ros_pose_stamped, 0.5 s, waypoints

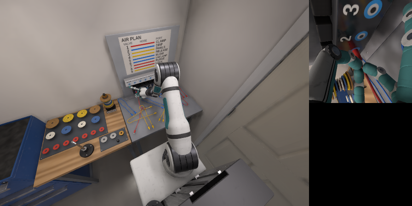R 751 -28 88, 74 46 -49, -67 52 -52, 5, tips 0 -9 131, 98 -32 140, 9 8 133, -8 7 133, -98 -32 140. Base. Camera 13 151 820, 57 -29 -77, -45 -89 0
pose: {position: {x: 0.7510, y: -0.0278, z: 0.0878}, orientation: {x: -0.489, y: 0.712, z: -0.023, w: 0.503}}
gripper: {position: 0.0052}
thumb: {thumb_x: 0.0000, thumb_y: -0.0093, thumb_z: 0.1310}
index: {index_x: 0.0983, index_y: -0.0317, index_z: 0.1404}
middle: {middle_x: 0.0085, middle_y: 0.0076, middle_z: 0.1326}
ring: {ring_x: -0.0085, ring_y: 0.0072, ring_z: 0.1329}
little: {little_x: -0.0980, little_y: -0.0318, little_z: 0.1404}
base: {forward: 0.0000, left: 0.0000, turn_left: 0.000}

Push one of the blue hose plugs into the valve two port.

pose: {position: {x: 0.7108, y: -0.0320, z: 0.0990}, orientation: {x: -0.507, y: 0.699, z: -0.026, w: 0.503}}
gripper: {position: 0.0327}
thumb: {thumb_x: 0.0000, thumb_y: -0.0248, thumb_z: 0.1322}
index: {index_x: 0.1125, index_y: -0.0364, index_z: 0.1288}
middle: {middle_x: 0.0147, middle_y: 0.0194, middle_z: 0.1326}
ring: {ring_x: -0.0146, ring_y: 0.0199, ring_z: 0.1326}
little: {little_x: -0.1126, little_y: -0.0364, little_z: 0.1292}
base: {forward: 0.0002, left: 0.0000, turn_left: 0.000}
